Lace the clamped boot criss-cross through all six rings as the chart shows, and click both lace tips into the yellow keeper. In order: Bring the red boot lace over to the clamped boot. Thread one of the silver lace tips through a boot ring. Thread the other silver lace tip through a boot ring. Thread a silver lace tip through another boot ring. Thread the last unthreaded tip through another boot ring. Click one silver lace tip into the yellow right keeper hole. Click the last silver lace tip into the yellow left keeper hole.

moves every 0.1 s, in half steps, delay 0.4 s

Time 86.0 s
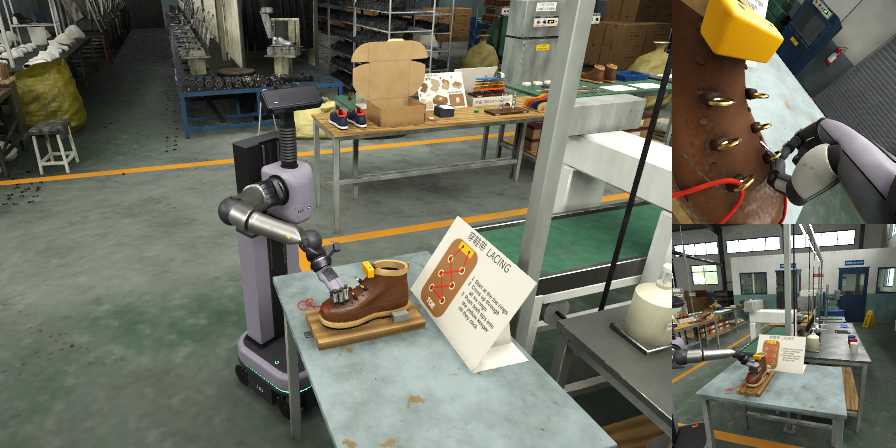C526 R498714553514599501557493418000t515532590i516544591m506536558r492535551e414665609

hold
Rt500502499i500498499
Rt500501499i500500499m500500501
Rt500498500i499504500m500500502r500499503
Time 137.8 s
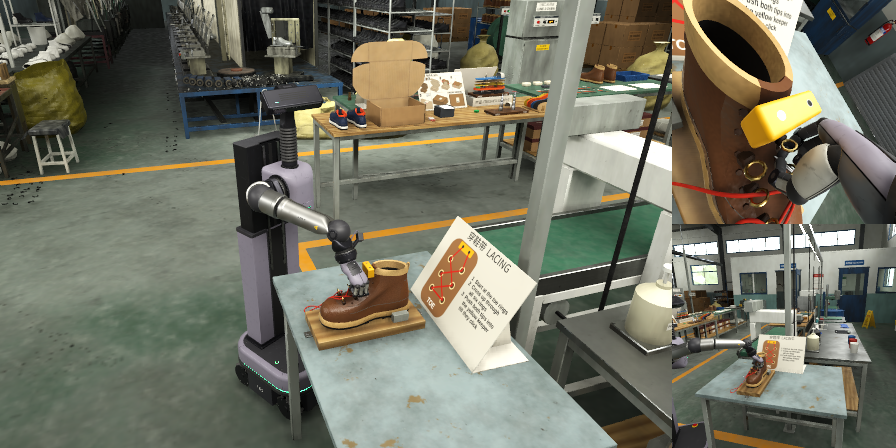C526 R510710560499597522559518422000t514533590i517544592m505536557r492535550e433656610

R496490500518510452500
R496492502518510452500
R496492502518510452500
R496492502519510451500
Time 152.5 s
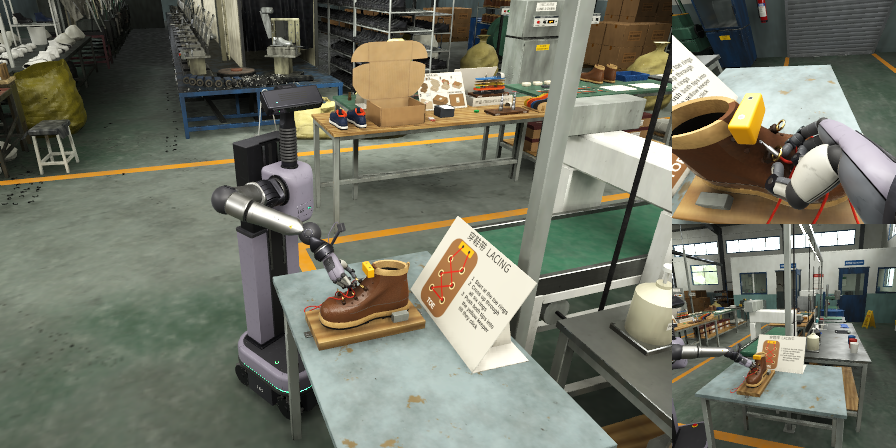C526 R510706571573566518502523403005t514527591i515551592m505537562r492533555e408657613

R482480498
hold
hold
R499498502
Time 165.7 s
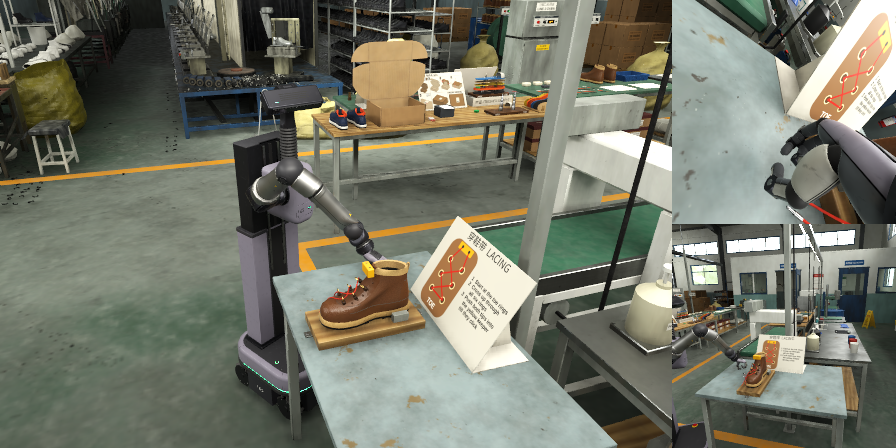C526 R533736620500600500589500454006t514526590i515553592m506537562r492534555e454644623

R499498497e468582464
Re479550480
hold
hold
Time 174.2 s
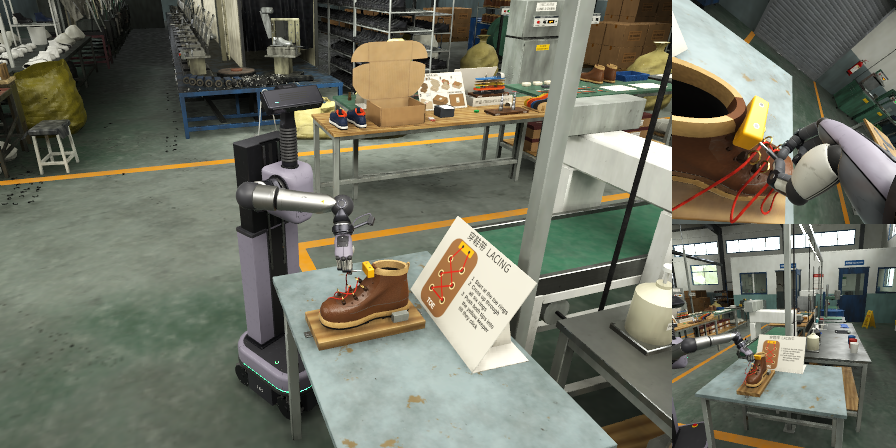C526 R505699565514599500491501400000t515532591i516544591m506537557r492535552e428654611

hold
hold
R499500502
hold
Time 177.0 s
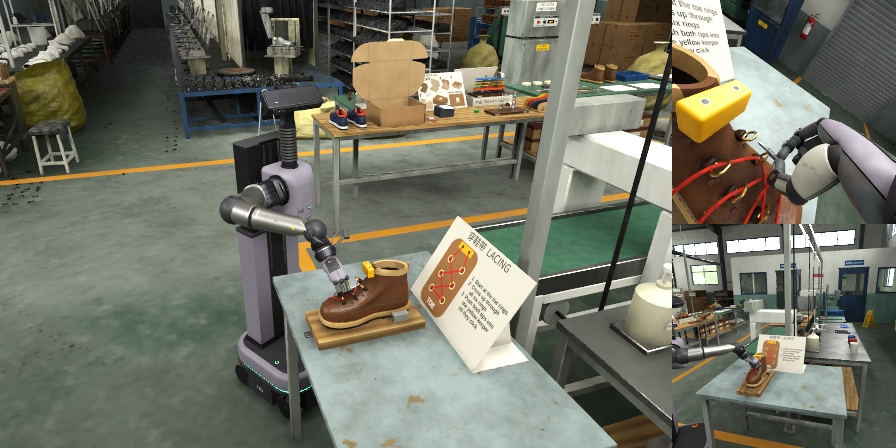C526 R503706556531595510531500405000t515532591i516544591m506537557r492535552e415664609

hold
hold
hold
hold
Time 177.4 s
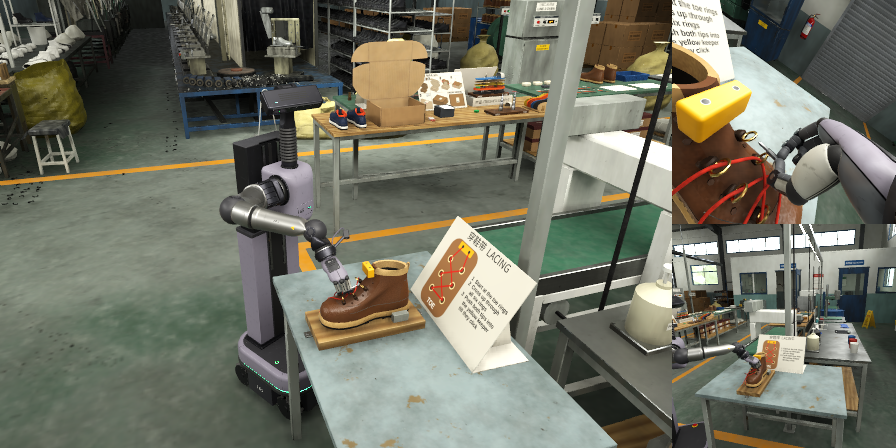C526 R503706556531595510531500405000t515532591i516544591m506537557r492535552e415664609

hold
hold
hold
R501498503499506506500
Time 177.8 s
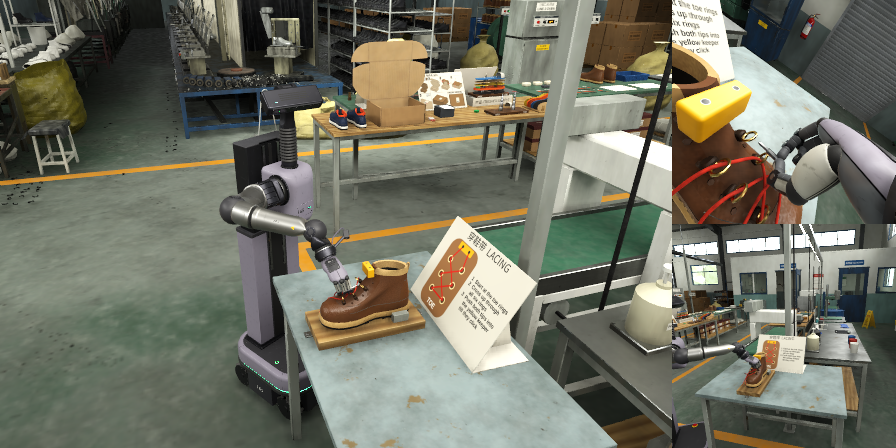C526 R503706556531595510531500405000t515532591i516544591m506537557r492535552e415664609

R502498501497510512500
R509500501491504511500
R515504502487496506500
R513504501488492500500
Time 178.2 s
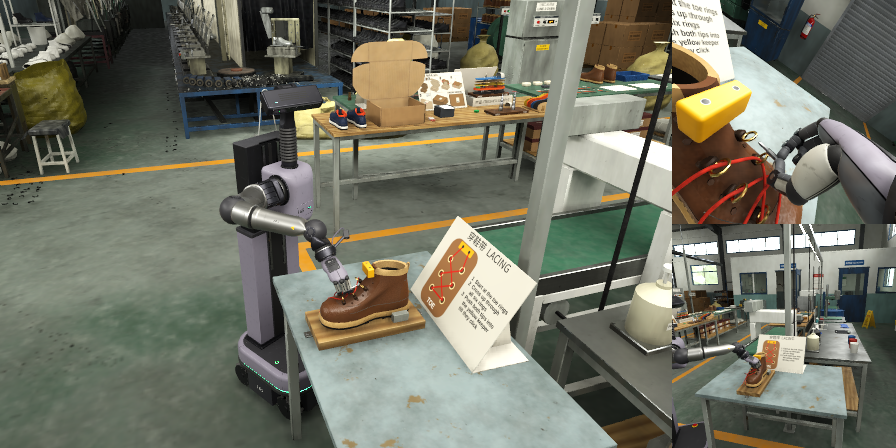C526 R503706556530595509530500405000t515532591i516544591m506537557r492535552e415663609

hold
hold
hold
hold
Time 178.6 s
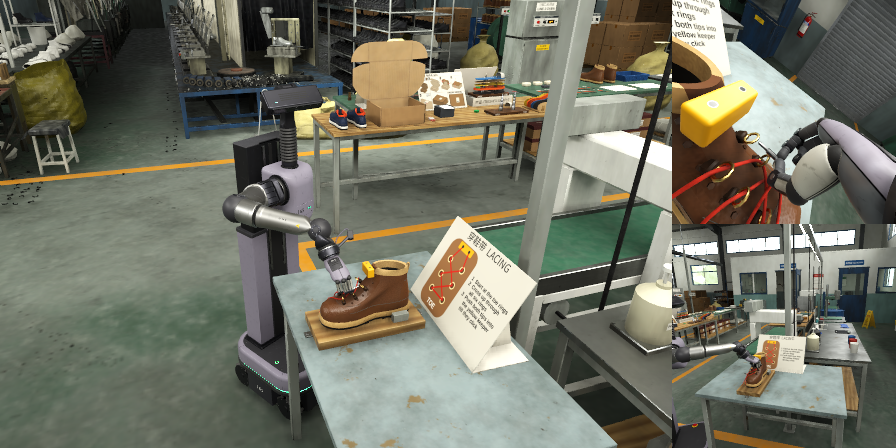C526 R505706556526596504530496405000t515532591i516544591m506537557r492535552e417662609

R504498505497504508500e513498498
R507496507497508512500
R513494510
R515494509500504500500
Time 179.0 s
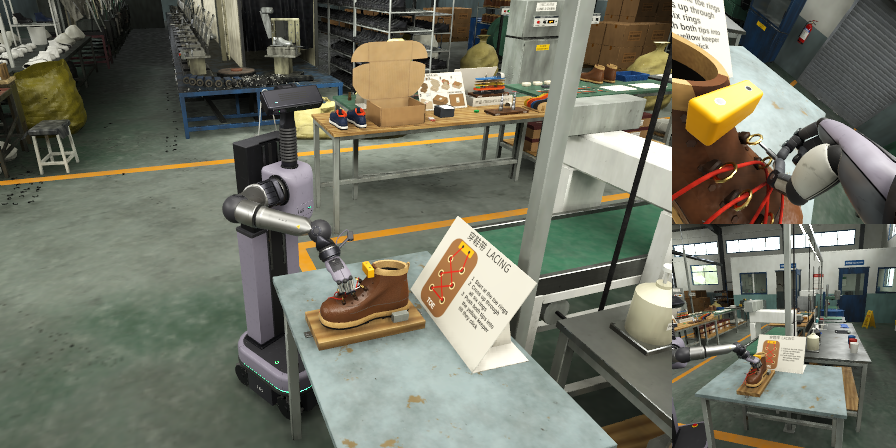C526 R505707555527596503531495405000t515532591i516544591m506537557r492535552e417663609

R518496509501498491500
R518498509503496483500
R518498509505492477500
R518500509506492471500
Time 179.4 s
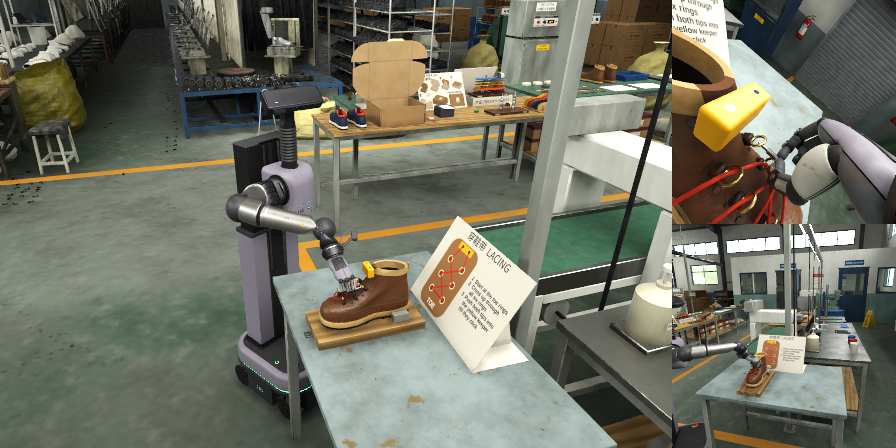C526 R507706556523597502528495404000t515532591i516544591m506537557r492535552e420662609

R516502508509490466500
R516502505509490463500
R513498501497484475500
R513496498484480488500
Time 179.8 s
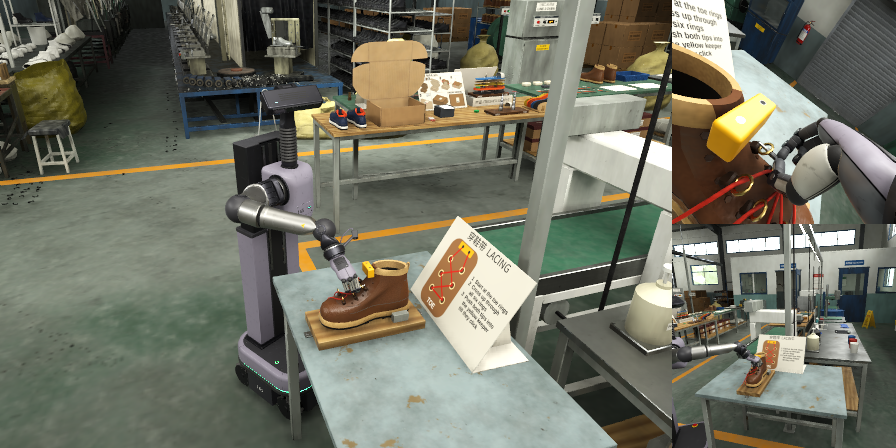C526 R510706557533594505531494405000t515532591i516544591m506537557r492535552e419663608

R508494498482484496500
hold
hold
hold
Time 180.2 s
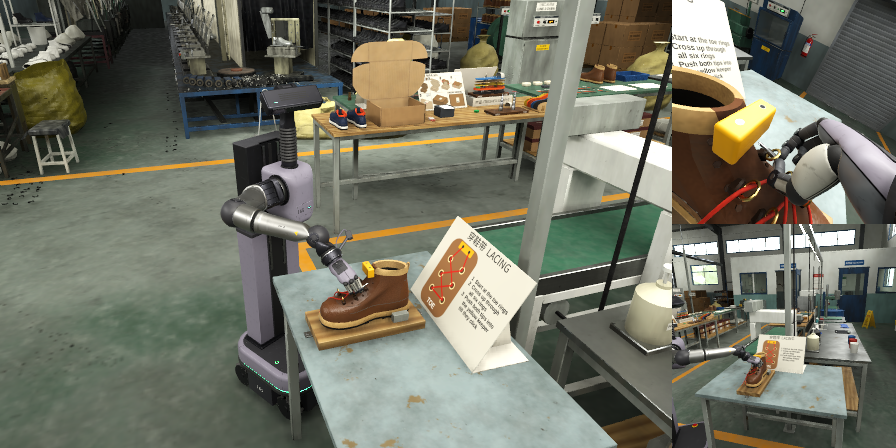C526 R512706558546588508537489408000t515532591i516544591m506537557r492535552e415666608

hold
hold
hold
Rr500500499
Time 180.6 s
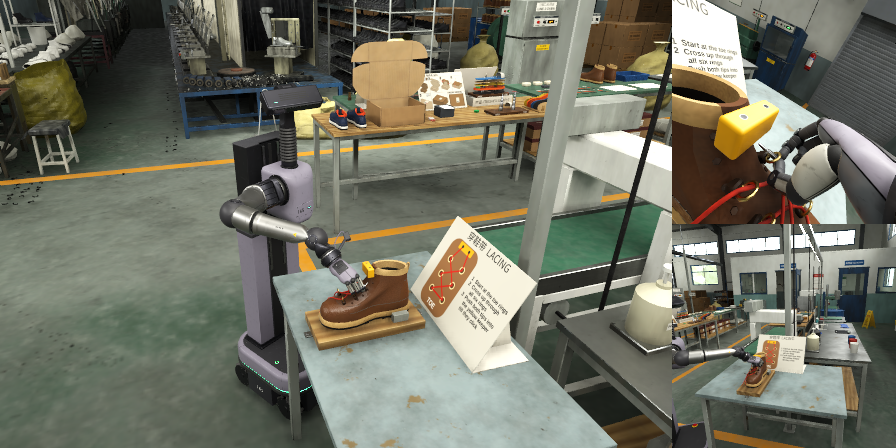C526 R513706557546588505540484410000t514532591i516544591m506537557r492535552e415667608

Rt501501499i500500499m500500501r500500501
Rt500498499i499504500m500500503r500499502
Rt500496500i499507500m500500505r500499504
Rt500496500i499507500
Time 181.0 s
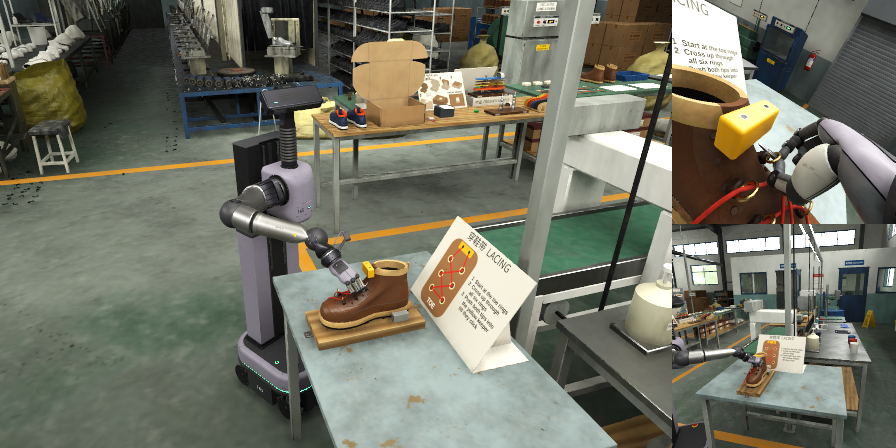C526 R513706557546588505540484410000t514532591i516544591m506537557r492535551e415667608

R501498503t500496500i499505500
hold
hold
hold
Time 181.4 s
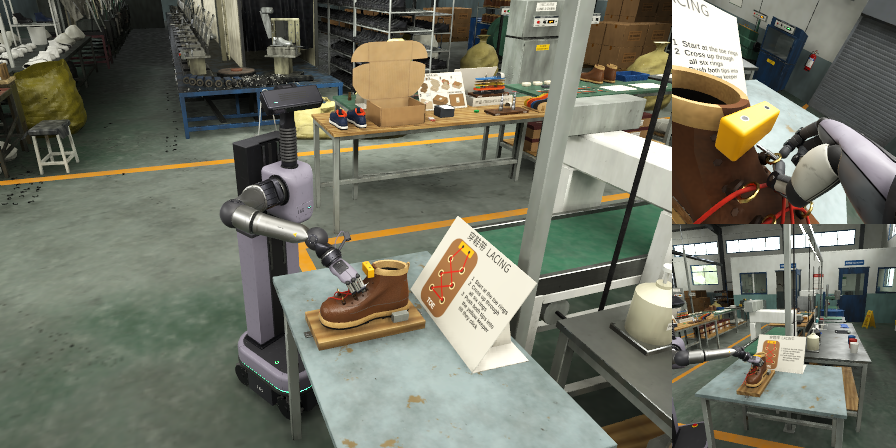C526 R513706557546588505540484410002t514529590i515549591m506536562r492534555e415666608

R496488502t500501500
R490480501
R486472500
R486470500t501501500
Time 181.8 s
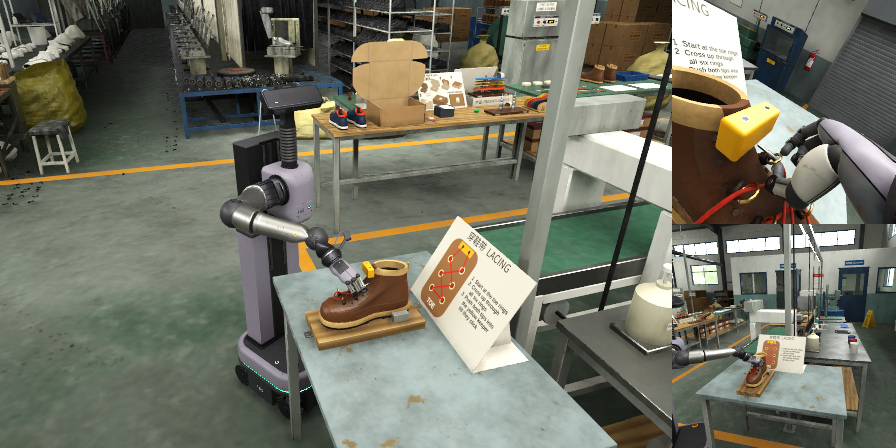C526 R513706557546588505540484410005t514526590i515552591m506537562r492534555e415666608

R489478503
hold
hold
R499496502
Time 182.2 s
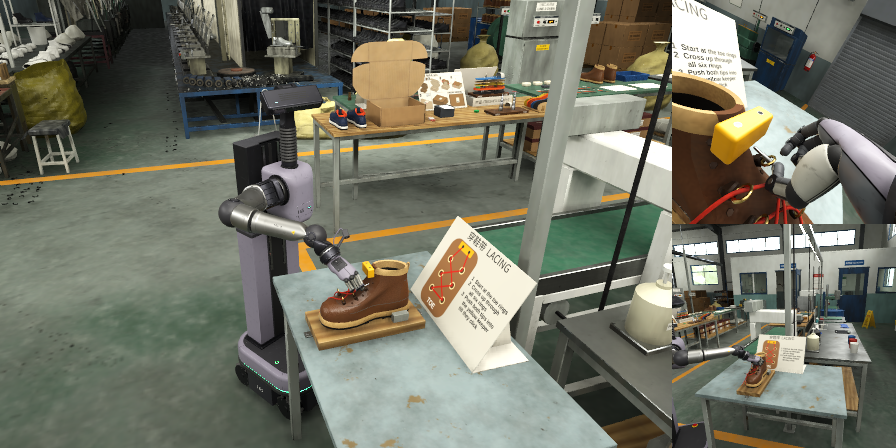C526 R511703557546588505540484410004t514527590i515552591m506537562r492534555e413666609

hold
hold
hold
hold
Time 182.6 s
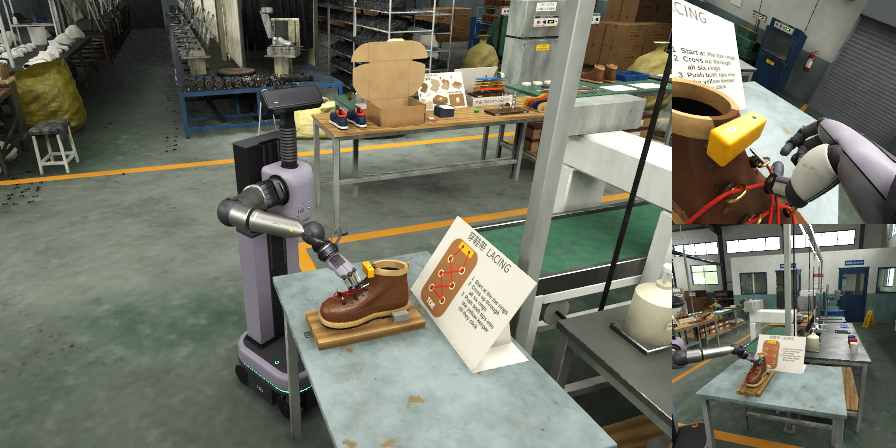C526 R511701557546588505540484410004t515528590i515552591m506537562r492534555e413665609

hold
hold
hold
hold
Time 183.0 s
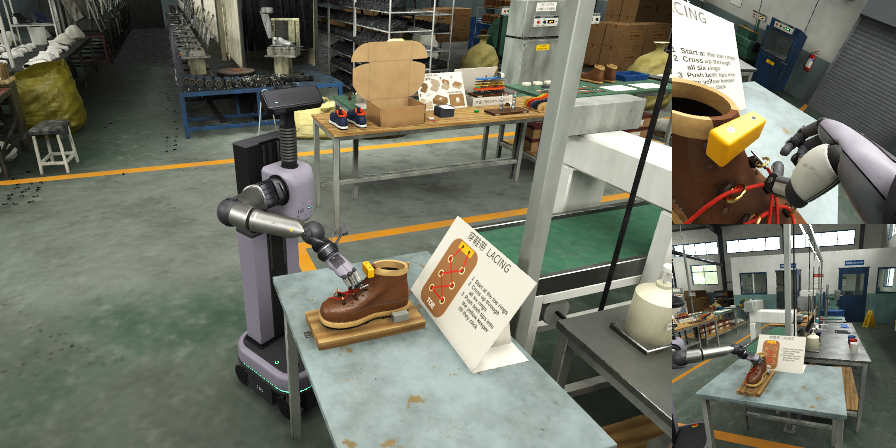C526 R510701557546588505540484410004t515528590i515552591m506537562r492534555e412665609

hold
hold
hold
hold
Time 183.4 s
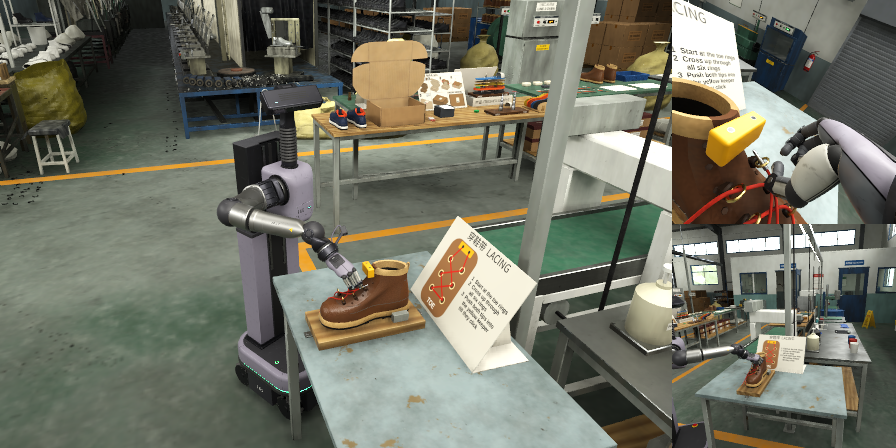C526 R510701557546588505540484410004t515528590i515552591m506537562r492534555e412665609

hold
hold
hold
hold
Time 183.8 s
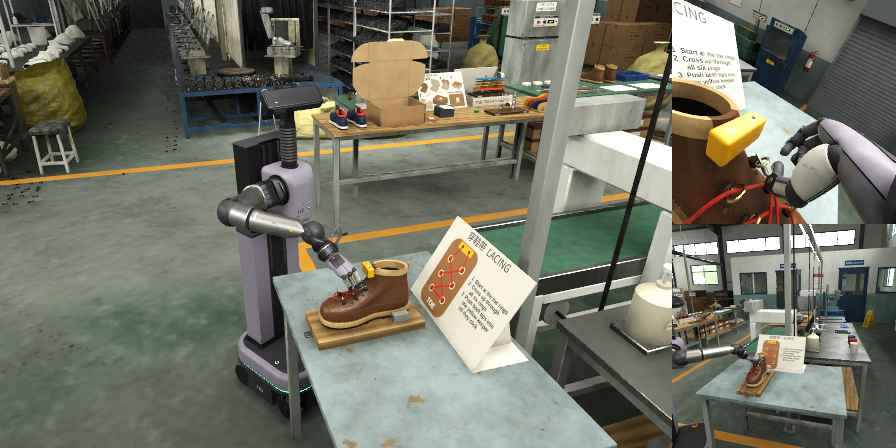C526 R510701557546588505540484410004t515528590i515552591m506537562r492534555e413665609

hold
hold
hold
hold
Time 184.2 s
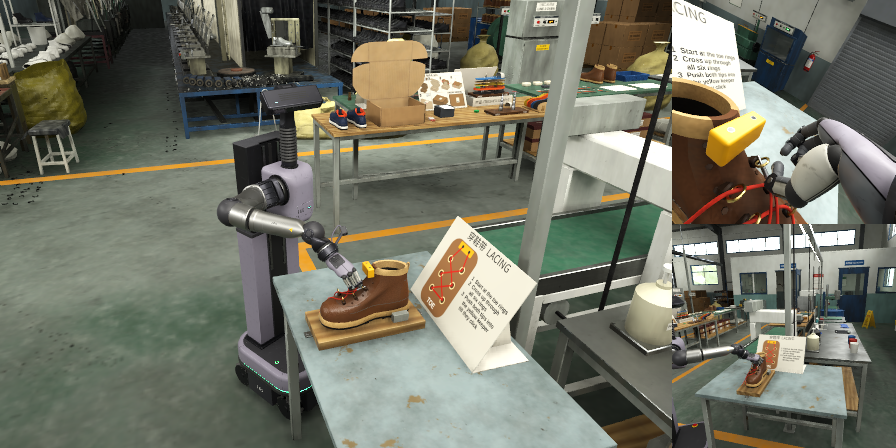C526 R510701557546588505540484410004t515528590i515552591m506537562r492534555e413665609

hold
hold
hold
hold
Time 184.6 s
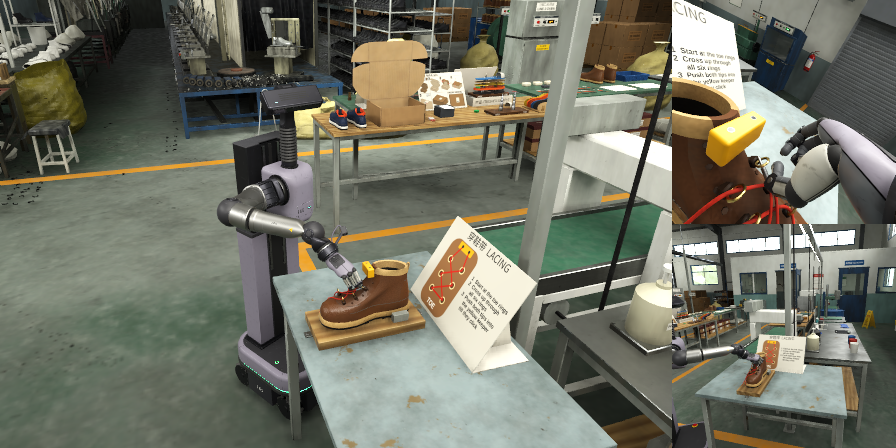C526 R510701557546588505540484410004t515528590i515552591m506537562r492534555e413665609

hold
hold
hold
hold
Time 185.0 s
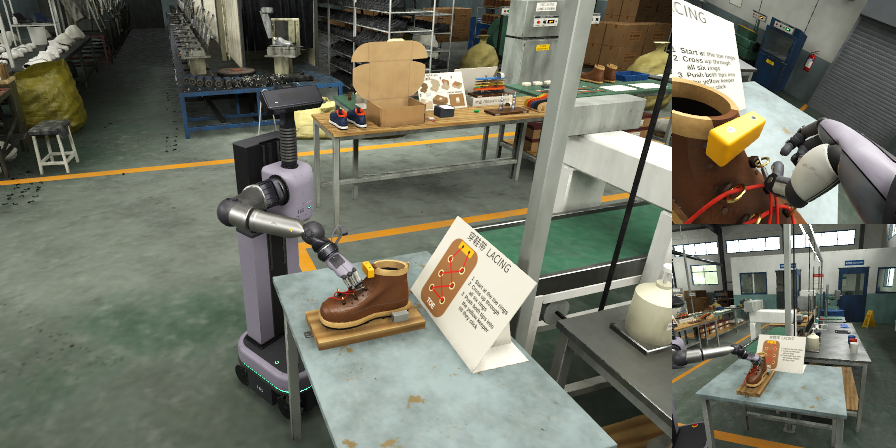C526 R510701557546588505540484410004t515528590i515552591m506537562r492534555e413665609

hold
hold
hold
hold
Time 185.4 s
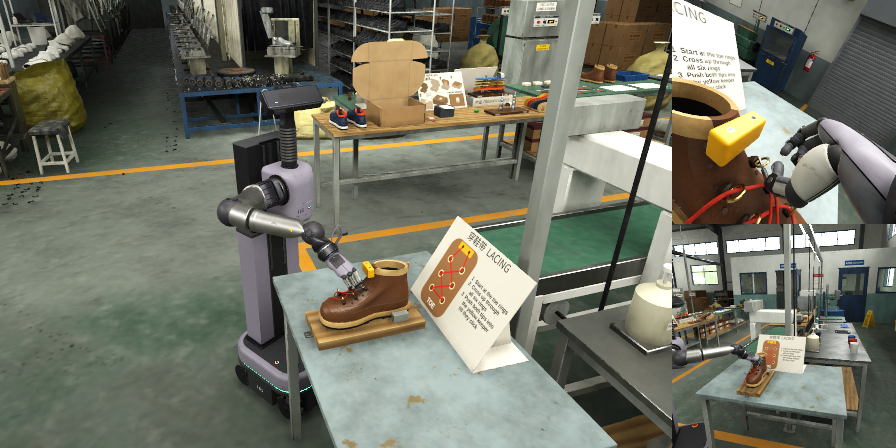C526 R510701557546588505540484410004t515528590i515552591m506537562r492534555e413665609

hold
hold
hold
hold
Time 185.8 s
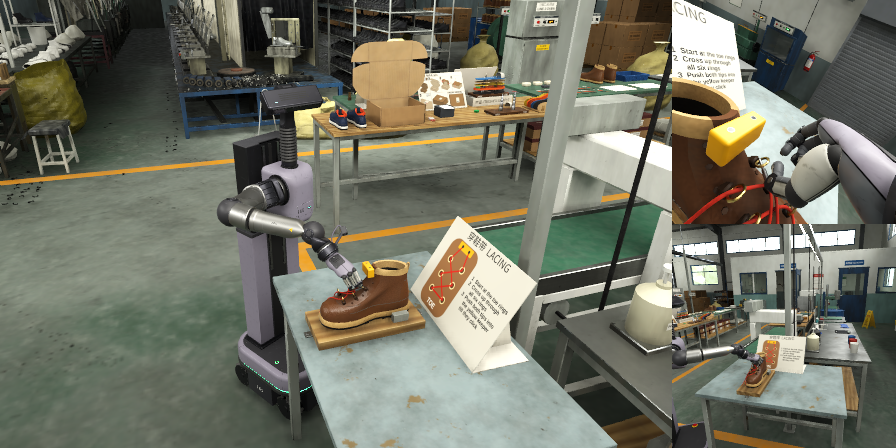C526 R510701557546588505540484410004t515528590i515552591m506537562r492534555e413665609

R482486506
R463476510500504500500
R448482519498524496500e446516511
R442498530496548491500
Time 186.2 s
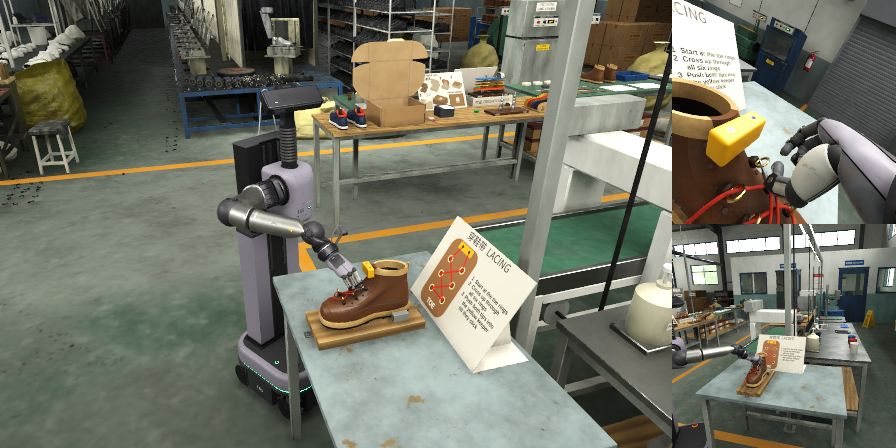C526 R510701557546588505540484410004t515528590i515552591m506537562r492534555e413665609

R442512537495568485500
R444518541494578480500
R445520543492582479500
R445522543492584479500
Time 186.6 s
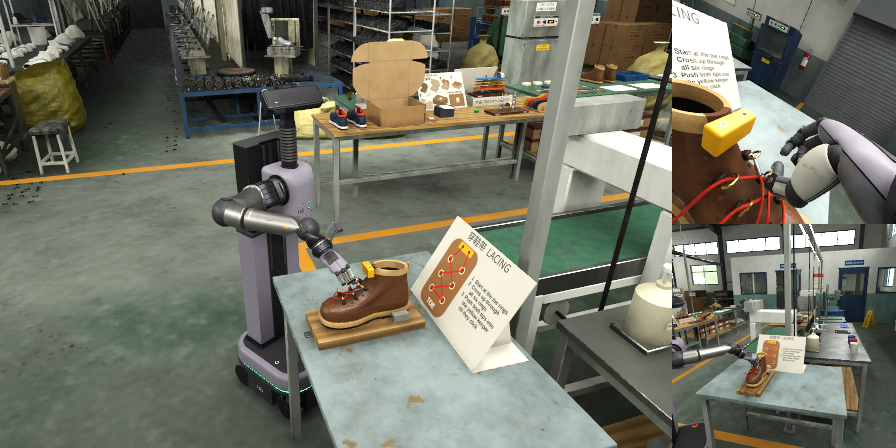C526 R504699559548588500531483406004t515528590i515552591m506537562r492534555e406667610

R445524543492584479500
R446528542492582479500
R453532537493576481500
R464538527494564487500
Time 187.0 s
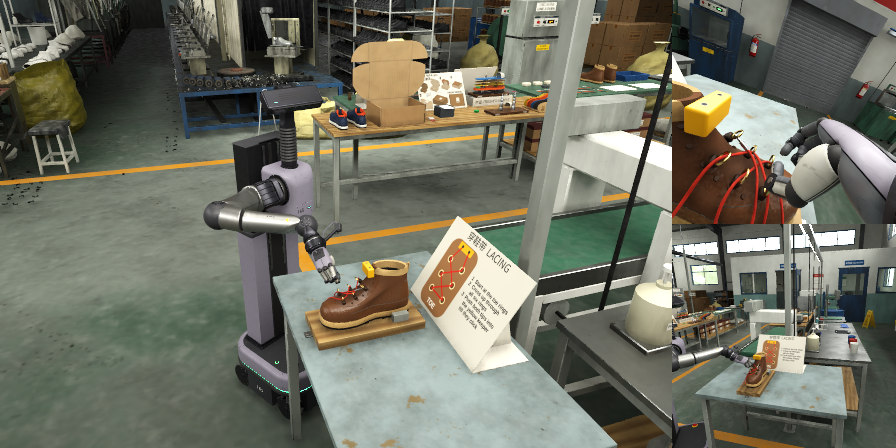C526 R495703565551583476487480403004t515528590i515552591m506537562r492534555e401670612

R483548513495544492500
R498552499
R504542493
R505524496500504500500
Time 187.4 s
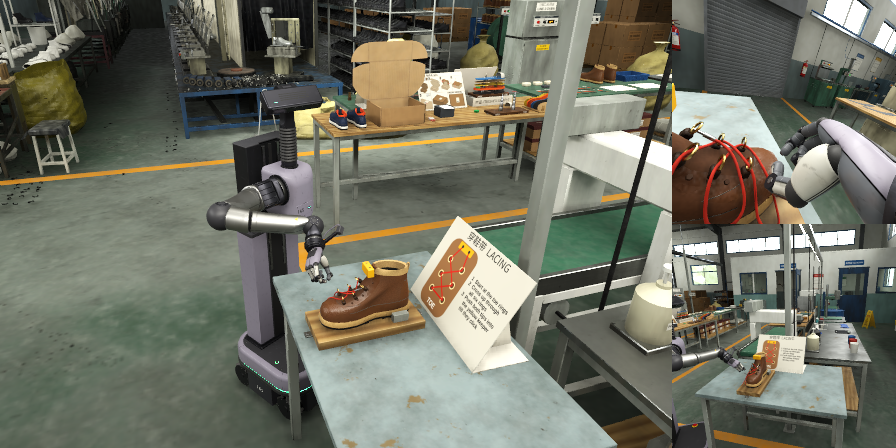C526 R487708569545576453447480418004t515528590i515552591m506537562r492534555e405670610

hold
hold
hold
hold
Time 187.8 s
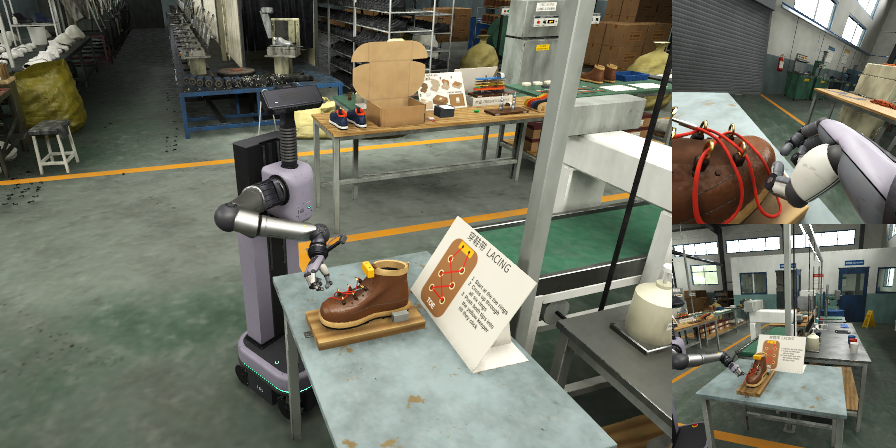C526 R486714569540575447438480424004t515528590i515552591m506537562r492534555e410670608

R506508494494498499500
R510514487488494497500
R513520482485492498500
R513520482486494496500
R511518486489496498500
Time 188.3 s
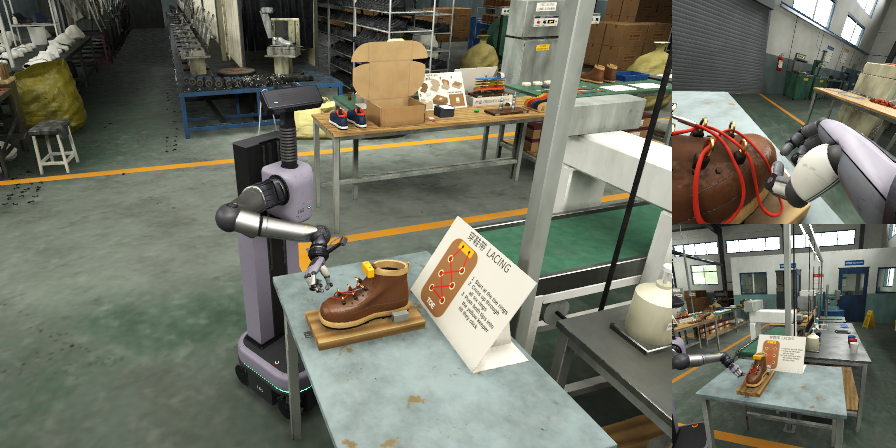C526 R486715568540574447438480424004t515528590i515552591m506537562r492534555e411670608

R511514490
hold
hold
hold
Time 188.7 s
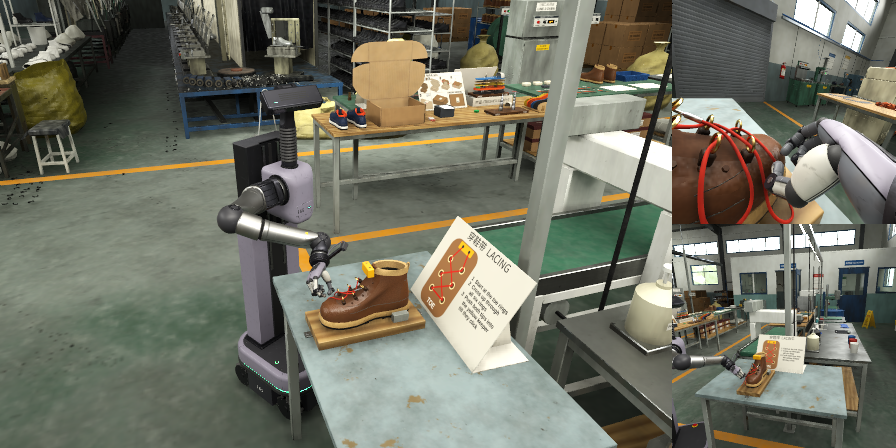C526 R488718565543570443440475424004t515528590i515552591m506537562r492534555e413672608

Ri500500501
hold
hold
Rt500504500i501495500
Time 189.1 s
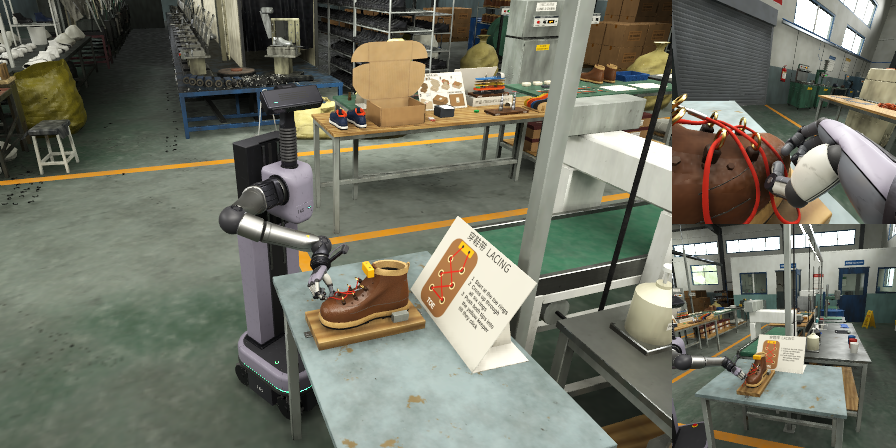C526 R489719565544569442440474424004t515528590i515552591m506537562r492534555e414672607

hold
R503500499
Rt500503500i500496500e496506500
Rt500503500i500496500
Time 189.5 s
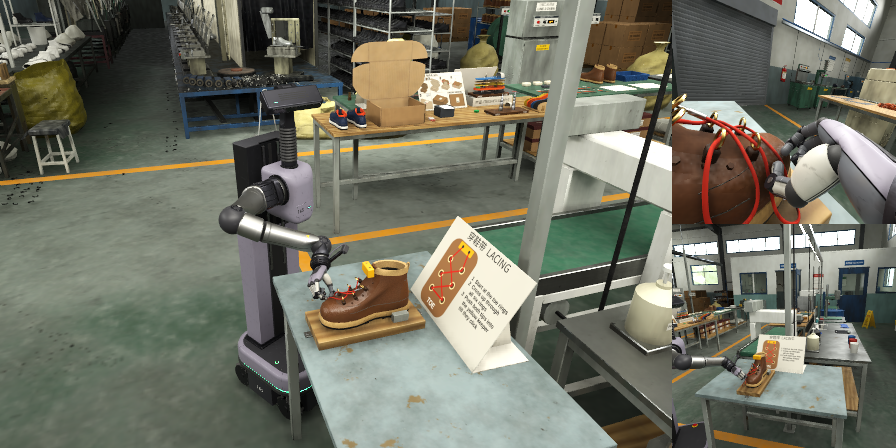C526 R489719565544569442440474424003t515528590i515551591m506537562r492534555e414672607

hold
Rt499504500i500496500
Rt500504500
Rt500505500i501496500
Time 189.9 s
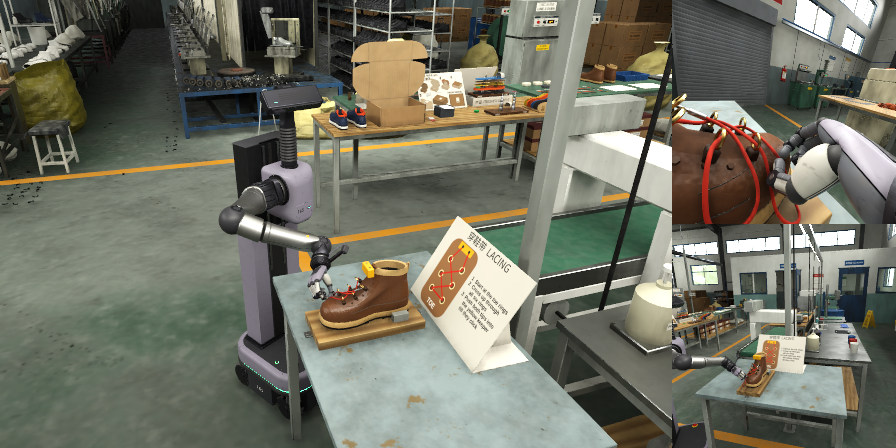C526 R489719565544569442440474424000t515532591i516545591m506537562r492534555e413672607

Rt500502498i500498499
Rt500505497i501496498m500500498r500500499
Rt500506496i501494497m500500497r500500497
hold
Rm500500497
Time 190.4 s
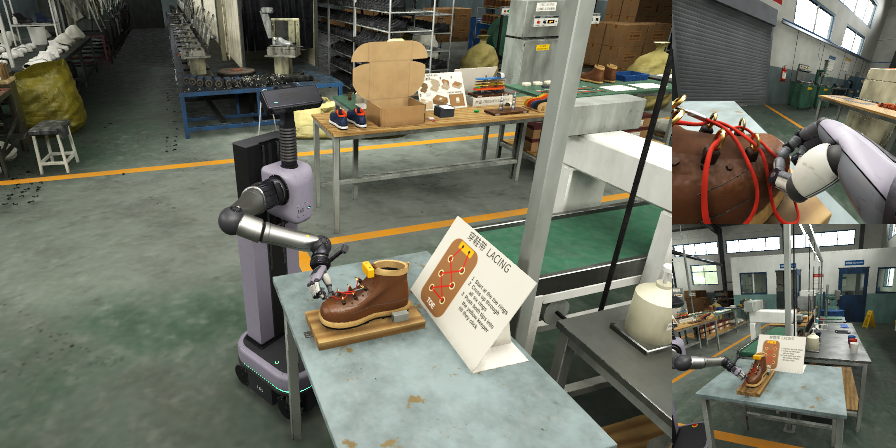C526 R489719565544569442440474424000t515534592i516545593m506537562r492534555e413673607

Rm500500497r500500498
Rr500500498
Rm500500497r500500498
Rr500500498
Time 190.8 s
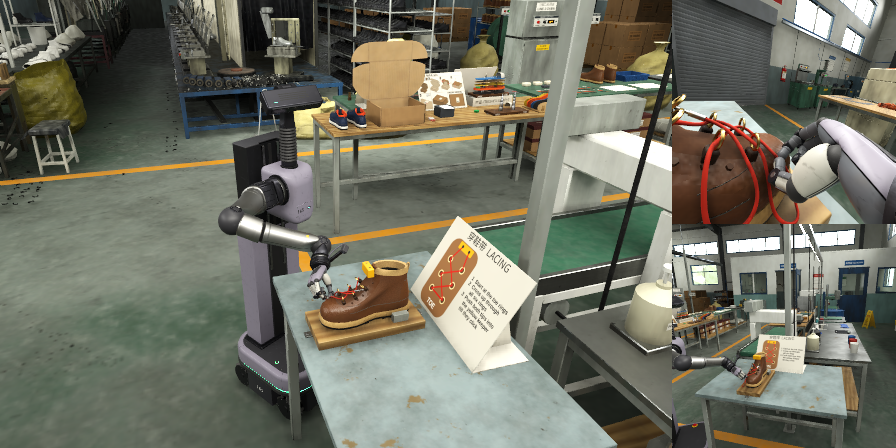C526 R489719565544569442440474424000t515533591i516544592m506537559r492534552e413673607

Rm500500498r500501498
R501498503t500508496i501493496m500501498
R497492508
R485486512510492506500t501508495m500501498r500501499
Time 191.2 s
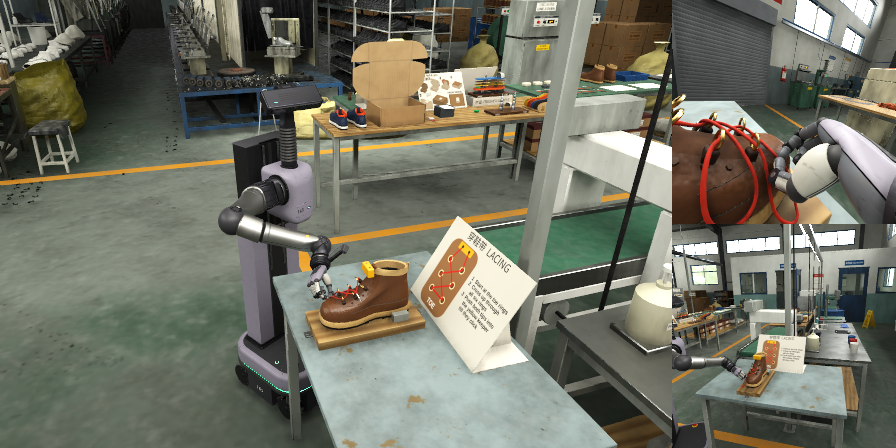C526 R489719565544569442440474424000t515533591i516544592m506537556r492534550e413673607

R472480518527476517500
R460478522544462525500r500501499
R455478524554452531500r499501499
R455478526553450533500
R454478528544452535500
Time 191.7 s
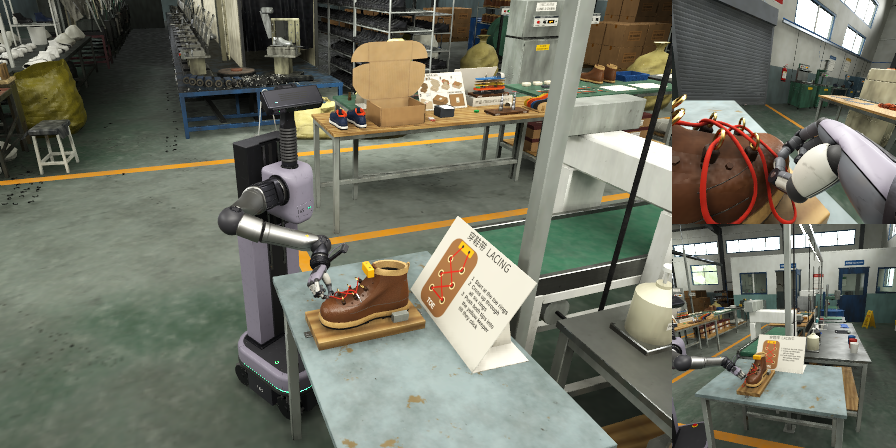C526 R488718565544571445442475422000t515534591i516544592m506538553r492535548e409672608

R453482530533456534500
R449484532521462534500
R448486534514466535500
R446488535508470536500
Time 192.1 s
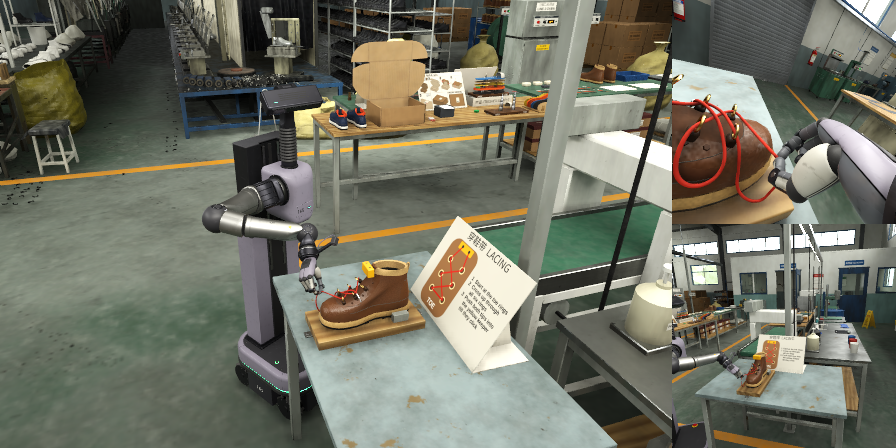C526 R481716570540589477466491406000t515534591i516544592m506538553r491536547e395673613

R456490529505476529500
R471494520503484521500
hold
hold
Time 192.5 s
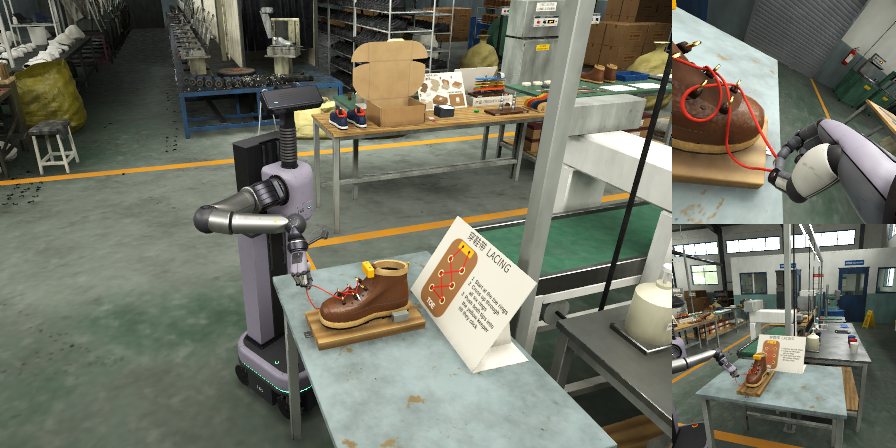C526 R472713575525597496487499401000t515534591i516544592m506538553r491536547e389676617

hold
R500498500500500500500
hold
R502498501
